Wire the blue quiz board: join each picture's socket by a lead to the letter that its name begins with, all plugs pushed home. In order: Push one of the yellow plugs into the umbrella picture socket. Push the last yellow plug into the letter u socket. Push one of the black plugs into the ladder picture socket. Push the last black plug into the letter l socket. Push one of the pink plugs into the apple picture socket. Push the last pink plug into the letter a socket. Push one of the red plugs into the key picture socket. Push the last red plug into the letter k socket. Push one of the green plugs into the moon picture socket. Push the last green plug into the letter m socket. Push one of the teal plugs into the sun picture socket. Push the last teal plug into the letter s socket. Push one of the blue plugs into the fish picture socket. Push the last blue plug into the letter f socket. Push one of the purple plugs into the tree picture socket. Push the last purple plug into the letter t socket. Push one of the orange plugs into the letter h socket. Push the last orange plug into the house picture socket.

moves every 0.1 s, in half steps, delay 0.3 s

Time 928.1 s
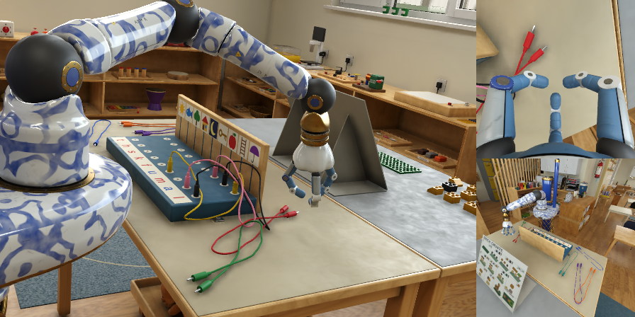C517 R555610538513597520591496459026t500479632i518511633m482510632e471518529

R481502548504470488500
R488500531503484495500
R496500509
R500500500500500500500
hold
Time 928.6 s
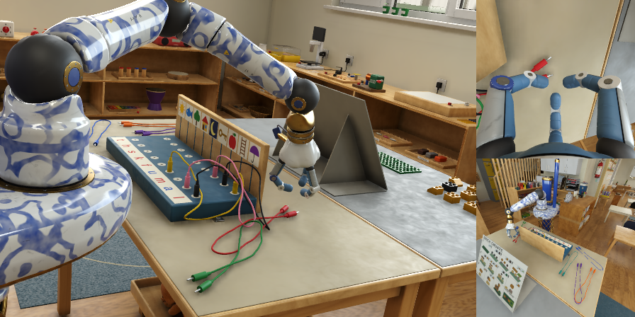C517 R549610552515594530599483503026t500479632i518511633m482510632e466516531

hold
hold
hold
R502514490499518502500
R504530481498536503500
R503540478498546503500e485528514
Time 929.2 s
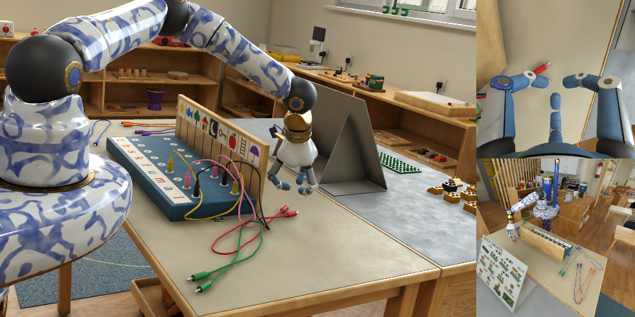C517 R549610553515594530598483504026t500479632i518511633m482510632e466516531

R500542478497550500500e480534518
R500540483497536500500
R501536491498518499500
R502530497500508500500
R500524500t500504500i498498500m502499500
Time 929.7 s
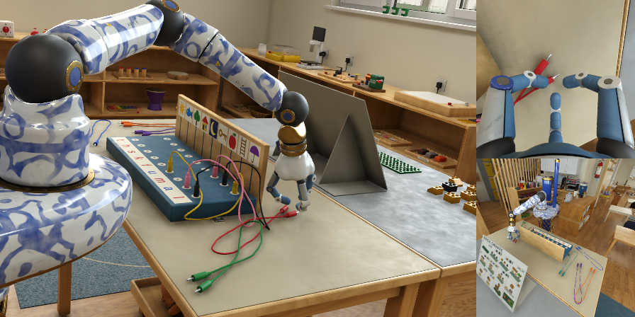C517 R549619548522595522594485470026t500479632i518511633m482510632e464521533

R498514499t500505501i496497500m504498501
Ri496497500
R500508503t500501502i496498500m504498500
Rt500499501i497499498m502498498
Rt500501500i494497496m506497496
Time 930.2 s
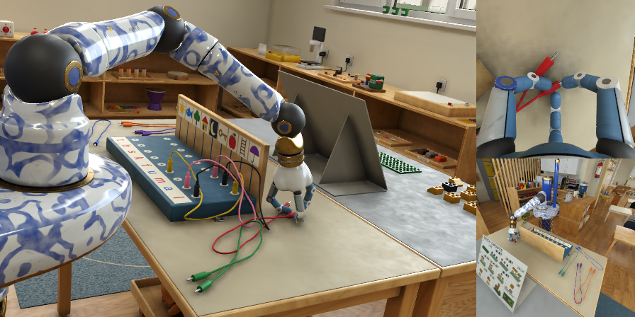C517 R550625547523595521592485465020t500484630i517509633m483510632e465525534

Rt500504498i492495494m508495494
hold
Ri494497497
Rm508495494
R499508504
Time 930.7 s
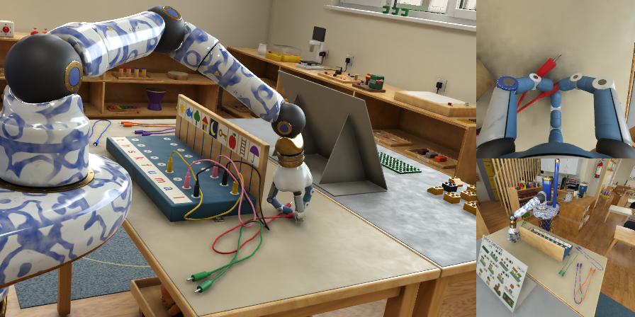C517 R549625547523595521593485465012t500487630i511506630m486508632e465525534

hold
R502506501i496498498
R507504493
R515504481498502499500i497499499m507495495
R526504470498510499500
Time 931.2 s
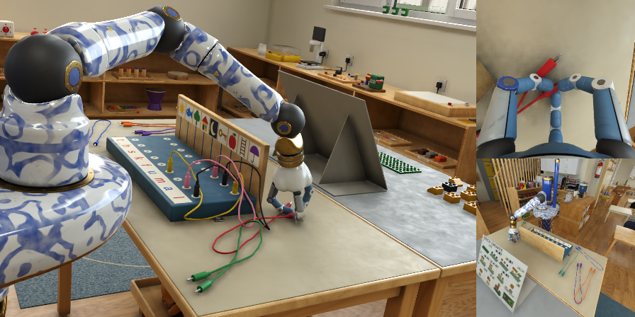C517 R549625547523595521592485465011t500488630i511506630m486508632e465525534

R532504461497522500500t500503498i498500500e516514494
R534502455496536502500i495499499m507496496e515520496
R534502451496546502500t500503498e512520496
R530502450497552500500i496499499e508522499
R526500450498556499500t500503499m506497497
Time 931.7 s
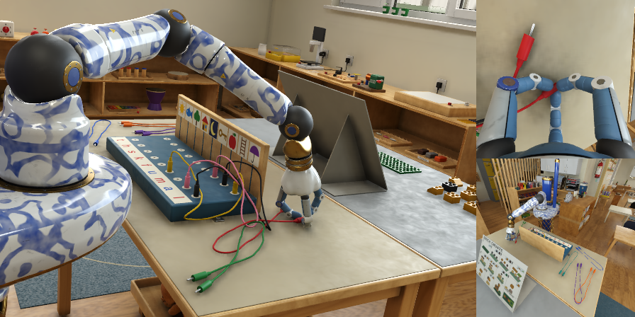C517 R555625540525595517588485454010t500487631i510504629m487507631e468526532

R518500449498556496500i498500500m505497497
R515502447499556494500t500502499i499501501m503497498
R509502445497556493500i500501501
R509500442499554492500t500501500i501502502m501498499e490528508
R505500445499548492500e491524506
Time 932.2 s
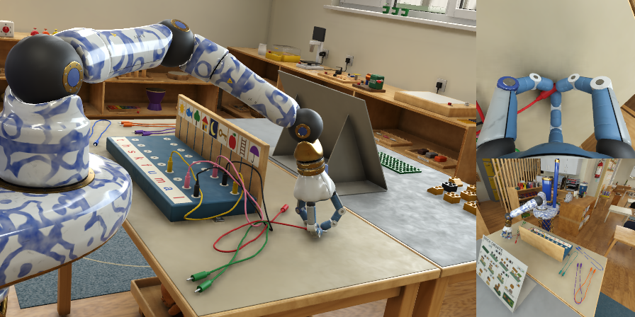C517 R562625526530595501555484418009t500487632i509504629m488508632e470531532

R504500449500542493500e496516502
R503500458500530493500t500500499i501501501m500499500
R502500470499516494500t500500499
R500500483t500501500
R500500493500502500500t500500501i500500499m500501500
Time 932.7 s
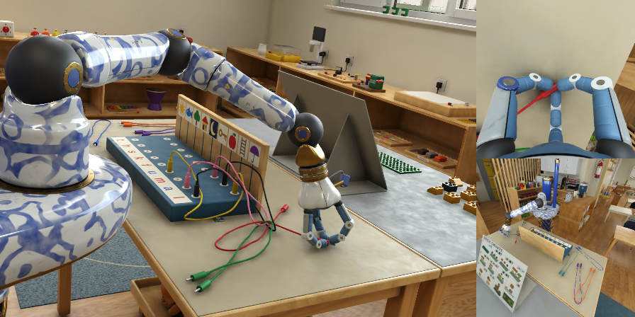C517 R564625511534593487512482402011t500487632i510506631m488507632e469536533

Rt500499501i501500500m499501500
Rt500498500i502501500m498501500
Rt500497500i503502500m497501500
Rt500494500i505503500m495502500
Ri505503501
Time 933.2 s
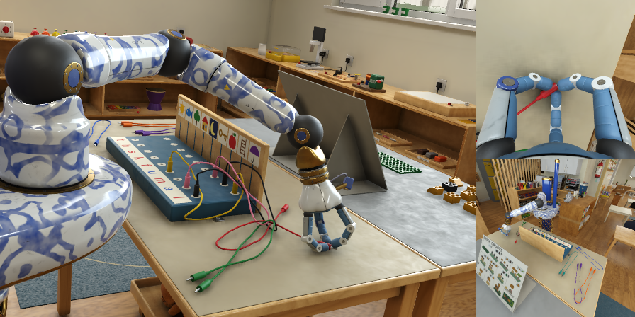C517 R564625508534593485507482402012t500486632i511506631m487508632e469536533

Rt500495500i504503501
Ri503502501m498501501
Rt500497501
hold
R500496500
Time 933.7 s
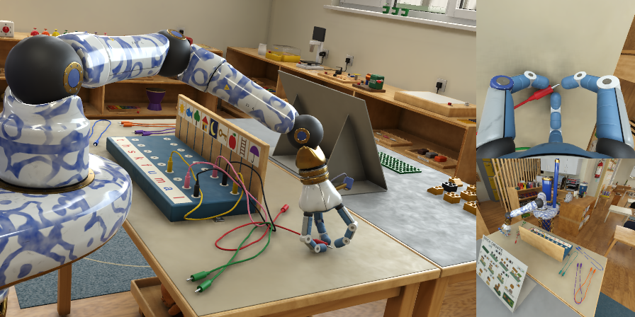C517 R564625508534593485507482402024t500479632i517510632m483510632e469536533

R500488500
R500478500t500500501
R500462500t500501500
R500448500t500502500
R498446499
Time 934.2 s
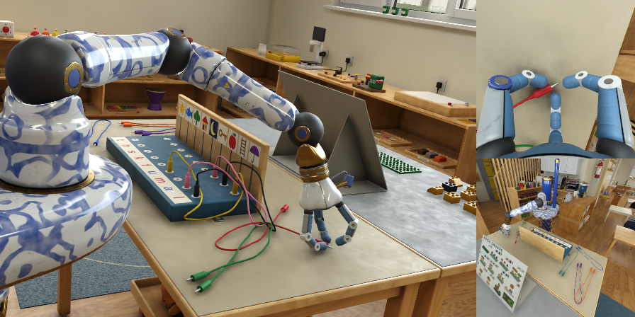C517 R564623508534593485507482402027t500477633i518510632m482511633e469535533

R498450499e490482503
R500470500e493494503
Re500498500
hold
hold
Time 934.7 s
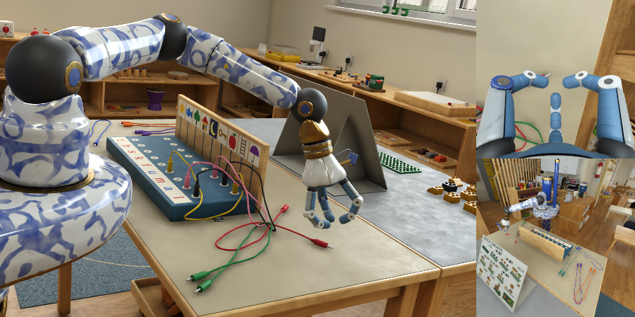C517 R564610508535593485507482402026t500479633i518510632m482511633e467528533

hold
R492498521499496502500
R485498546498486506500
R482498561496470509500
R482498563495456514500
R482498561496450517500
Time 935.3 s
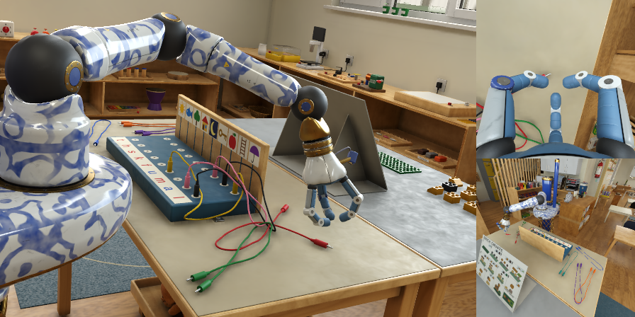C517 R563610510534593485509481402026t500479633i518510632m482511633e466528534

R483498556497448518500e506486495
R482498553499448516500
R482500553500448514500
R484498555501446513500
R483498556502446511500
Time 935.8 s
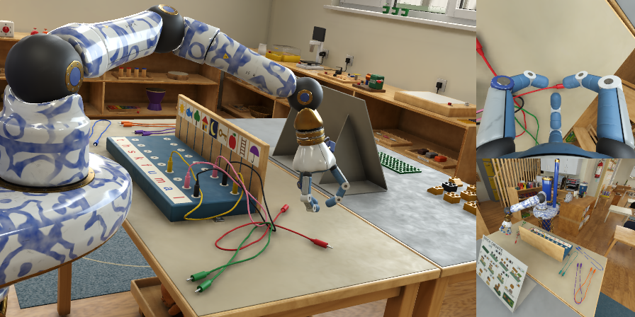C517 R558610527526596493548481414026t500479633i518510632m482511633e465524534

R481498558505448511500e509494494
R479498561505450511500
R480500557503462507500
R483498549502476504500
R490498528
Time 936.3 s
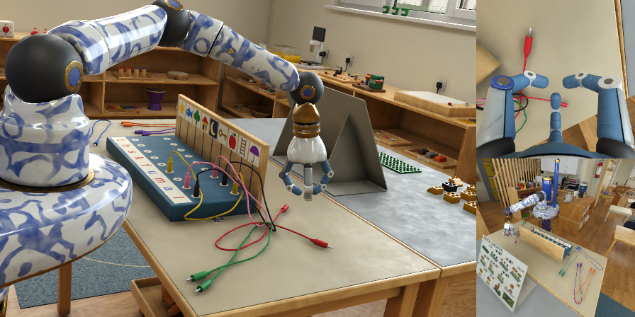C517 R553610543515599504585489449026t500479633i518510632m482511633e467521532

R497500508502498501500
R500500500
hold
hold
hold
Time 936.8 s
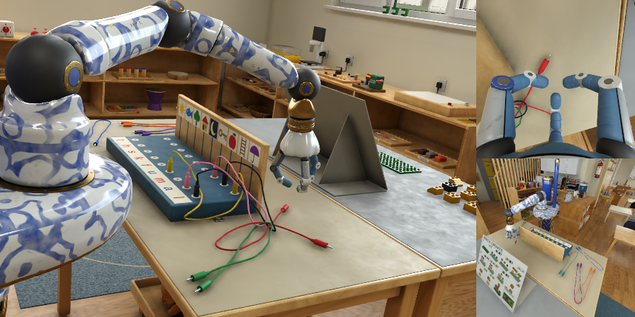C517 R549610553510599508594493467026t500479633i518510632m482511633e467521532

hold
R494516505500498500500
R489534512500494500500
R487544515501492498500
R486548512501494498500
R489544509500496500500e498528506
R494538505e499528504
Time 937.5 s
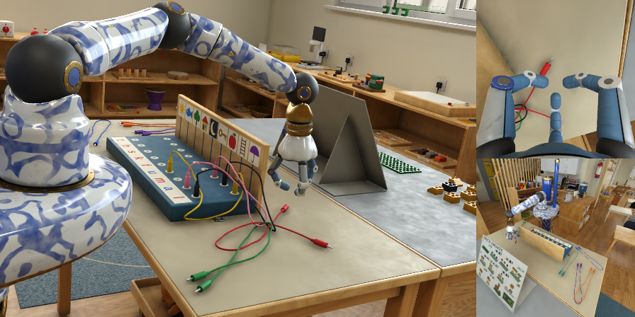C517 R548613554510599509595493469026t500479633i518510632m482511633e467523532

R498532503
R499524502t500503500i498499501m502498500
R500514500t500501499i499499500m502499499
Rt500503498i496497498m505497497
Rt500505497i492496495m508496495
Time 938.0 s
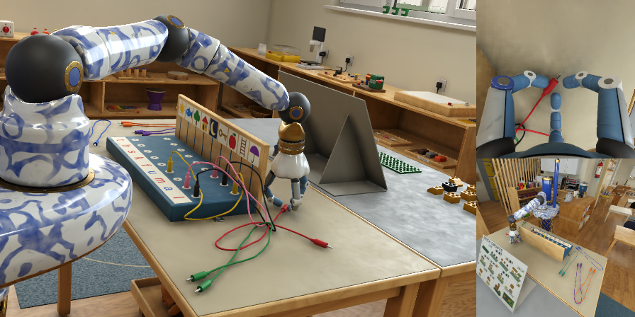C517 R546624556510599509596493472026t500479633i518510632m482511633e467530533

Rt500506497i492495494m508495495
Rt500505498i494496496
R502498497t500504499i496498499m504497499
R511498491t500505499
R523498484
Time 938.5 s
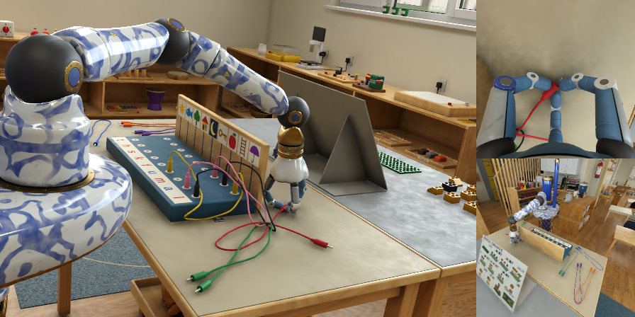C517 R546626556510599509596493472013t500484630i511507629m489507629e467531533

R535498478t500504499i499498500m502497499
R543498474501504498500t500502499i500498500m501497499
R542498468501522496500t500501500i502499501m499498500
R538498463500542490500i502499501
R529498462500554486500t500501500i503500501m498499501e486510510
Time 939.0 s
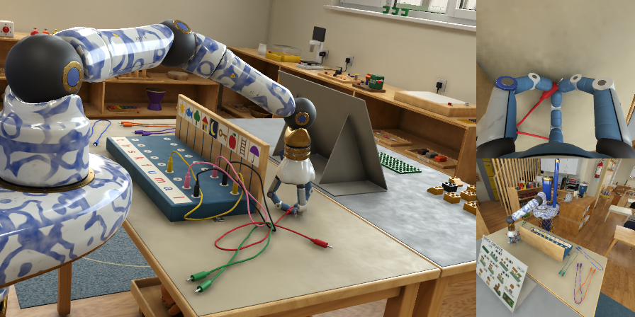C517 R550626553510599509596493472011t500485631i510507630m490507630e471531531

R522498462501556484500t500501500m498500501e480514515
R516498460501556484500t500500499e475508514
R513500458504556483500t500499500m498500501e472510515
R511500456505554482500
R509498455508550481500
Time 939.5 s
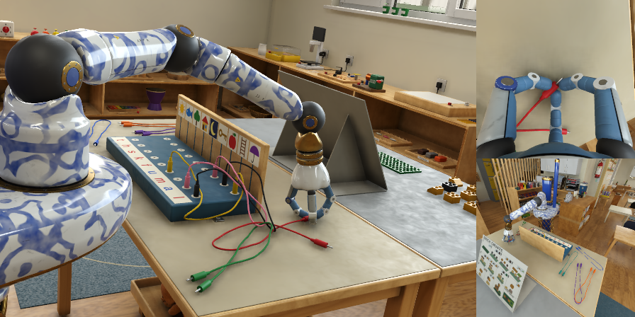C517 R560626544521598504578486439014t500485632i512508631m488507631e472533531

R507498459506538485500i501500500
R505500469503522492500
R503500482501510496500t500499500i501501500m499501500
Rt500497501i503502501m497502501
Rt500496501i504503501m495503501
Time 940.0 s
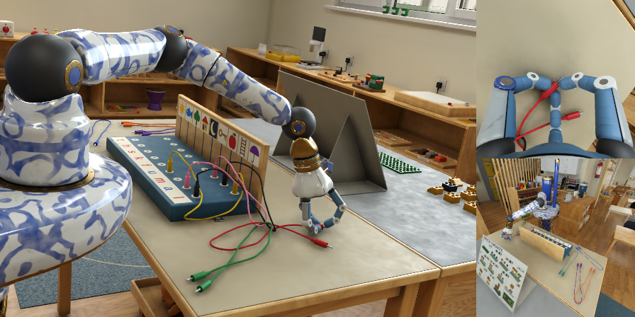C517 R563625531536593496538482410016t500484632i514507632m486507632e466535534

Rt500496501
Rt500496501m496503501
Rm496502501
Rt500497501
hold
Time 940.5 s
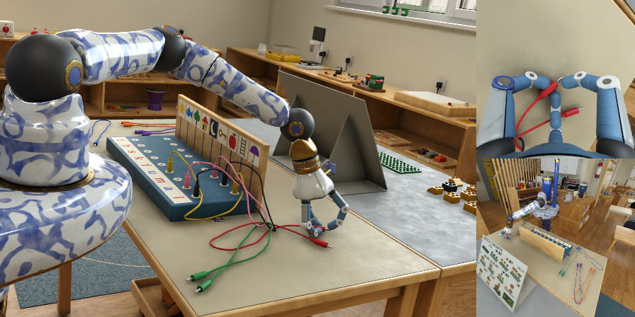C517 R564625529538593495534481408023t500481632i517510633m484509632e466535534

R500500500
R500496500m498501501
R500488500
R500478500t500500501m501500500
R496468499500496497500t500501500m501499500
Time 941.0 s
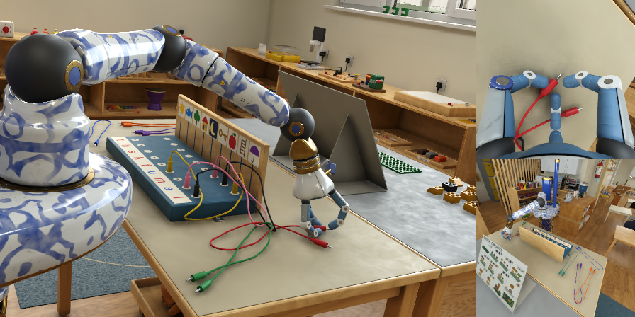C517 R564625529538593495534481408027t500479632i518510633m481511632e466535534

R490460498500492493500e475470507
R476462493501486484500t500501499m501499500e455460512
R461468485502482477500e438456515
R453474480500480473500
R451480476498480474500
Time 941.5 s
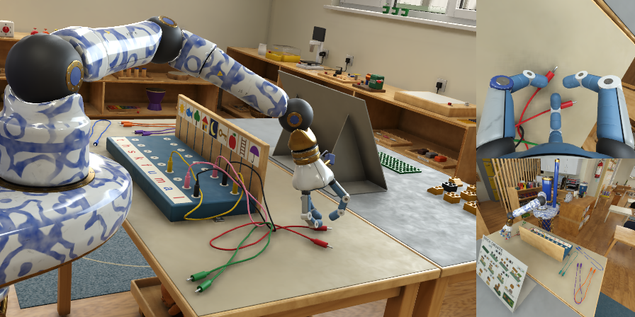C517 R563618529540591496536480409027t500478633i518510633m481511633e463529535

R454482478497486483500
R465482483497494490500
R481492492498498496500
hold
R500500500500500500500
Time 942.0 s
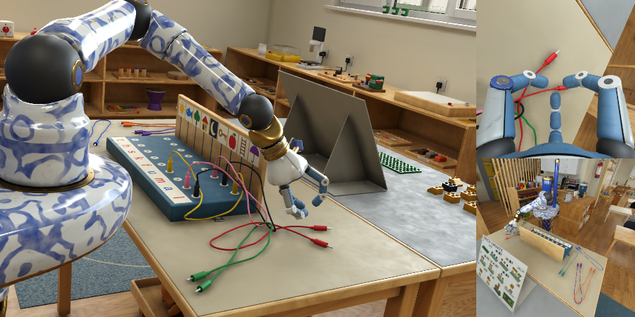C517 R552610524559581505546472416026t500479633i518510633m482510633e446521539

hold
hold
hold
hold
R510510507500498500500
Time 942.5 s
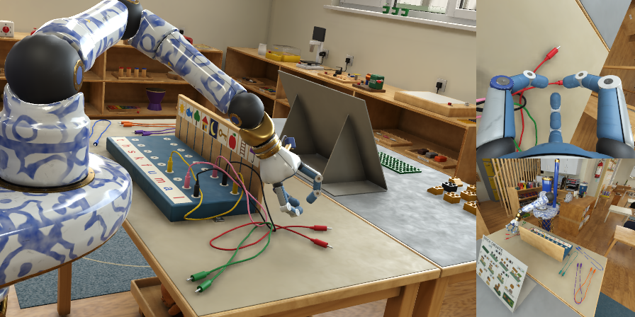C517 R549609523560580505546470416026t500479633i518510633m482510633e442521539

R520520517500496500500
R527526521500494500500
R530530523500492500500
R528530522500492500500
R525530520500494500500
R520530514
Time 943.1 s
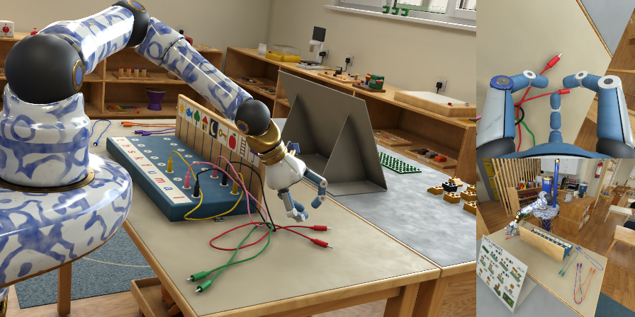C517 R554614526560580506549470418026t500479633i518510633m482510633e446524539

R514530505
R509524501
R506518502t500502500i497499500m503499500
R503510502t500505500i496497500m505498500
R501506498i496497500m505497500
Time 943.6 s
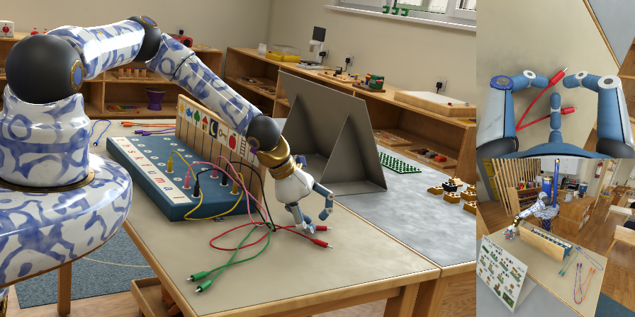C517 R559623530559580508552470420026t500479633i518510633m482510633e452531539

R501508498t500504501i496497500m504497500
R501508498t500504501i495498500m504497500
Ri495498500m504497500
R502508497t500504500i495498500m504497500
Rt500505500i495497500m504497500
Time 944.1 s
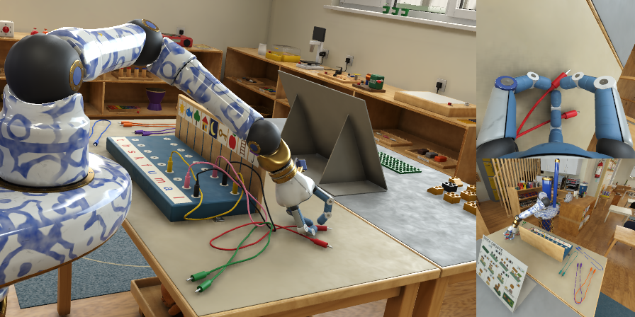C517 R560624530559580509552471420015t500484632i514507633m487508633e453533539

R501504498t500505500i499500500m500499500
R501498498t500501499i497499498m502498498
R501492498t500503496i494497495m505496495
R501482498t500502497
R500472500t500504498i496497498m507496496e492488501
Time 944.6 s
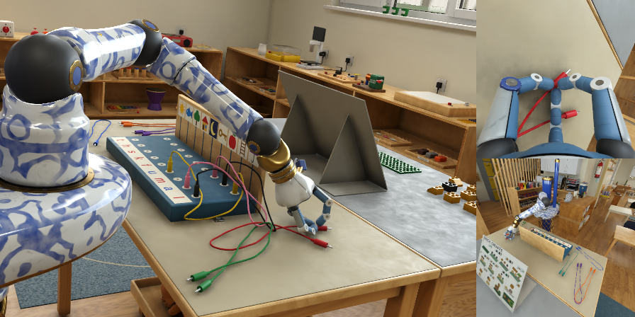C517 R560624530559580509552470420008t500489634i511506634m490506634e453533539

R500468500t500505497e493482500
R498472499m507495495
R498484499i496498498
R500494500
hold
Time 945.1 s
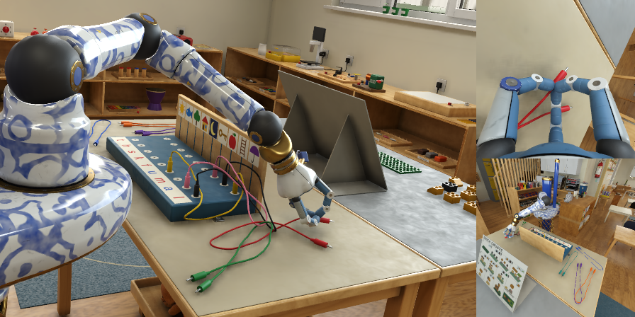C517 R560618530559580508552470420002t500489632i506503630m492506633e452530539

hold
hold
hold
hold
hold
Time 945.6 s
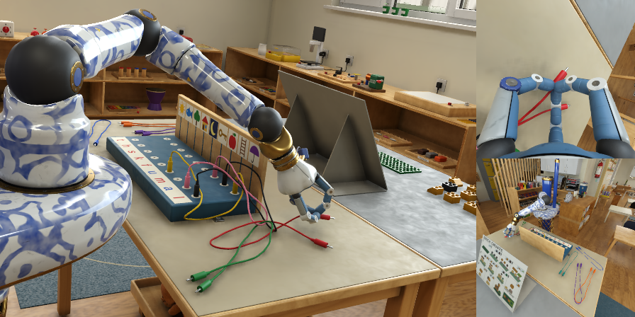C517 R560617530559580508552470420002t500489632i505503630m492505633e452528539

hold
hold
hold
R485476497503502500500
R467450494509508501500
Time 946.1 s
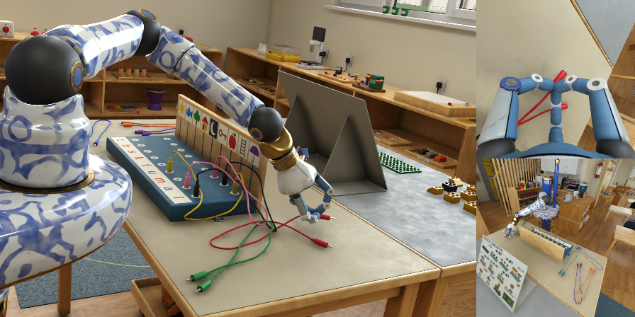C517 R560617530559580508552470420002t500489632i505503630m492505633e452528539

R451430493521518505500
R442420489533528509500t500506496i496498497m508495494
R433420487539536510500i495497496m509494493e456396472
R426430487540538513500t500507496i494497496e454398465
R422448487540538516500e455408459
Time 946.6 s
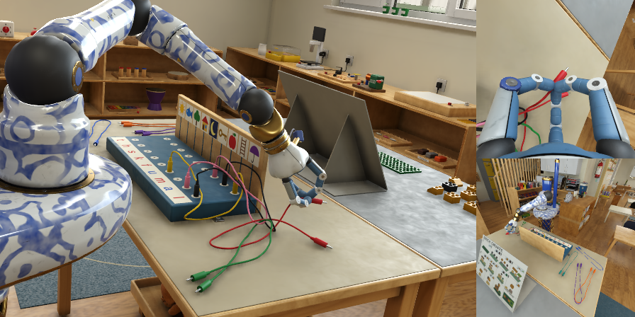C517 R553607529559580511547477415002t500489632i505503630m492505633e447518538

R418466484540538516500e457420457
R415480485539538518500m510493492e459432457
R416490490539536518500e463442459
R418496501538536519500e467450460
R421498515538538522500
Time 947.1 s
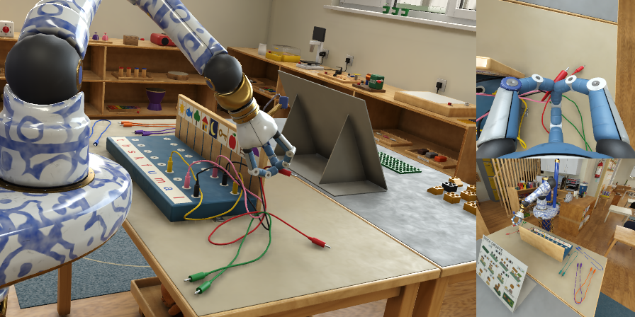C517 R531590525556580523511520403002t500490633i505503630m492506633e434493529

R431498532538538522500
R440498548538536522500
R449498559536536522500
R457496565536536525500
R462496568535534527500
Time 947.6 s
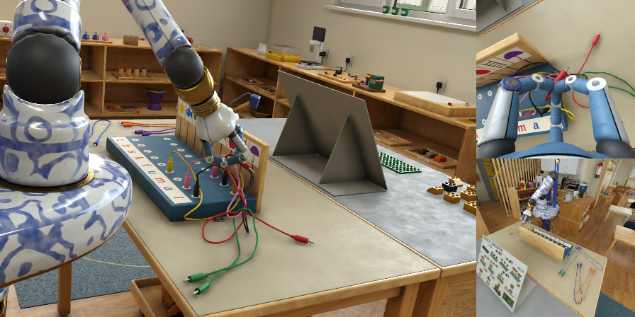C517 R510589530551579533472552419002t500490633i505503630m492506633e424480518

R465496571535534527500
R467496575535534527500e496498495
R468496578534534529500e485508507
R467498579533534530500e488512511
R468500580533534530500e487516515
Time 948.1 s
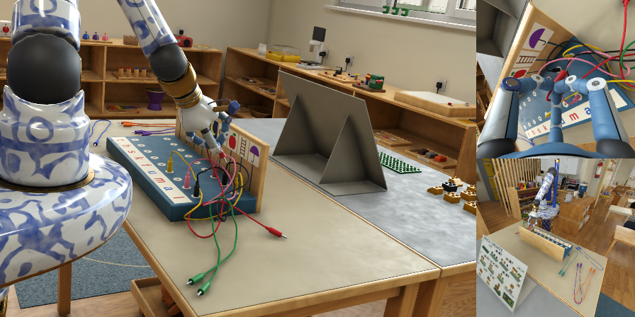C517 R498588549546578543436562455002t500490633i505503630m492506633e423473511

R470508584533534530500e490524525
R475520588531532532500e496534534
R495542577530530531500e512550550
R514560564527526528500e518566561
R521558544519518521500e520564555
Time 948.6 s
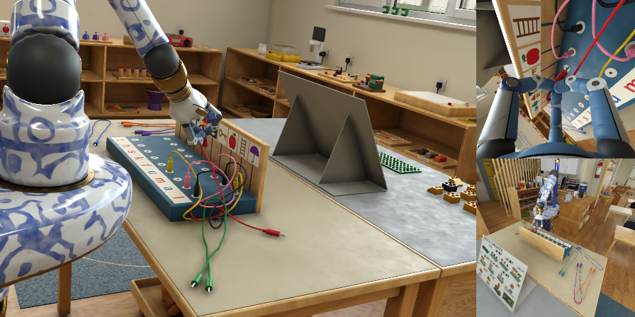C517 R489589572540575552412548498001t500490633i505503630m492506633e419477514

R519548525511510512500
R512526511
hold
Rt500506496i495498497m508494493
Rt500505497i496498498m507495495
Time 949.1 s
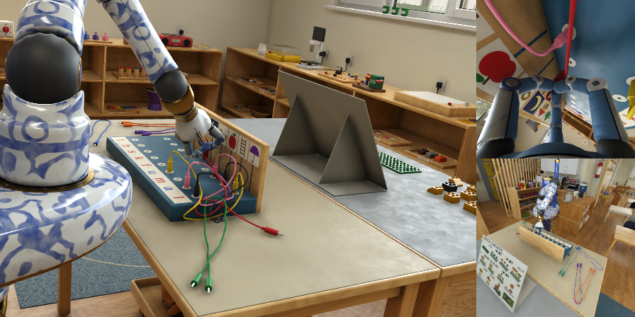C517 R492603585536573558407528522001t500490633i505503630m492506633e424492528

hold
hold
hold
R501506498506504499500
R503512500510506497500
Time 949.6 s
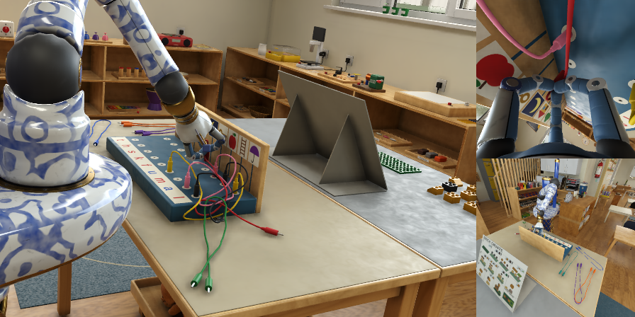C517 R492603585536573558407528522001t500490633i505503630m492506633e424493528

R502512501
R500508503e484520509
R499506504e483520507
R498506503e488518506
R500506500e494512505
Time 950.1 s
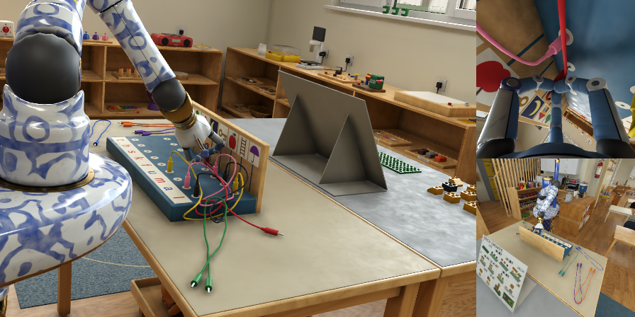C517 R493605585538570560408529525001t500490633i505503630m492506633e422497530

R501506498
hold
R500504500t500506496i495498497m508494493
Rt500507496i494497497m509494493
Rt500507495i494497496m510493492
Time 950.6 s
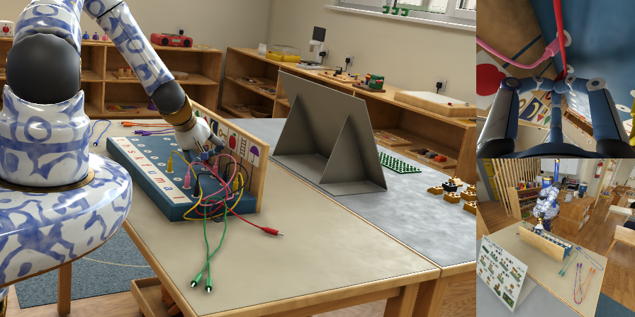C517 R493607585538570560408529525001t500490633i505503630m492506633e419500532

hold
R500504500t500508495
R500508500
R500512500
R500516500
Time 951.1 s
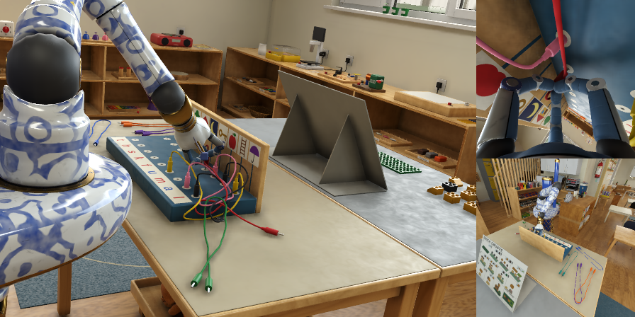C517 R493607585538570560408529525001t500490633i505502630m492505633e419500532

R500516500
R500520500500500500500
R500520500
R499520502
R500514503
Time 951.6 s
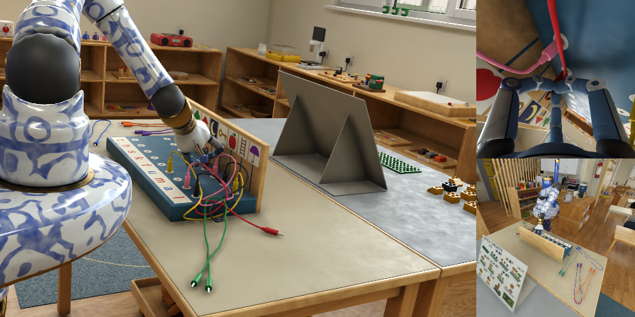C517 R493608585539569561408529526001t500490633i505502630m492505633e419502533

hold
hold
R500504500t500506496i496498497m509494493
R501496498500500500500t500500498i503502500m502499496
R501492498t500492500i511507502m493504498
R500490497t500489501i513508503m490505499
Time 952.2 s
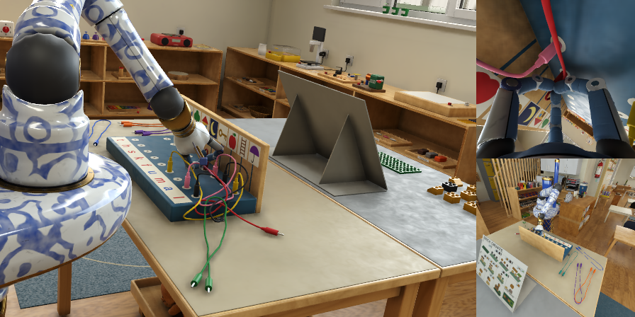C517 R493609585539569561408529526001t500489633i505502630m492505633e418504533

R496488495t500490501m488505501
R496484492i507504502m493503501
R494474488t500499500i504502501m496502501
R491464484500502500500
R497448483498504499500m498501501
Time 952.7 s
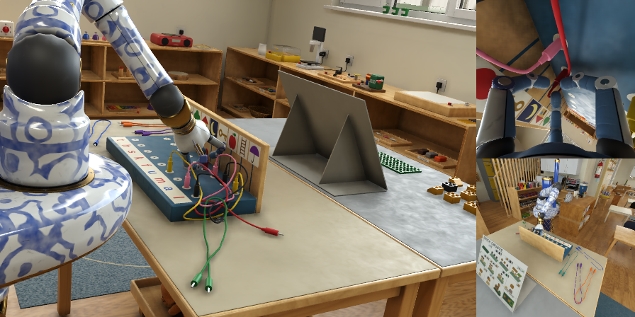C517 R493607585539569561408529526021t500480633i516509632m485509631e418501532

R510436478491504499500i499500500m500500501e503436458
R528436456484508499500e519426448
R543444432478514497500m501499500
R554464416471518497500
R559482409466520496500
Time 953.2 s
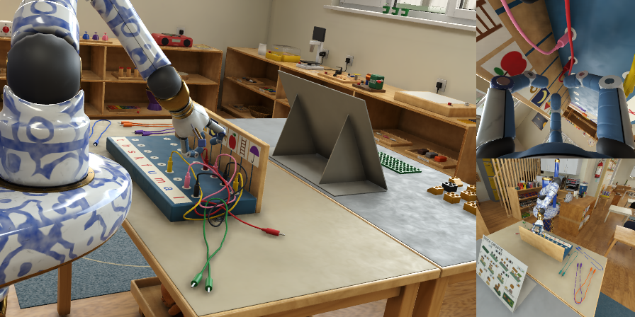C517 R492596580540571558409530527028t500479633i519511633m481511633e417490525

R561494406465522495500
R563500403465522495500
R563506403463522496500
R561516406462522495500
R554538416463520496500
